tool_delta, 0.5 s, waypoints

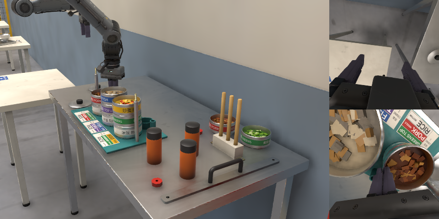R -226 473 1354, 0 100 0, -97 0 24, 6. L -501 324 2063, 0 100 0, 46 0 -89, 94. Base. Camera 583, 0 38 93, 100 0 0

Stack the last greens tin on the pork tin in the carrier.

R500500501500501500516 L500500500 B500500500
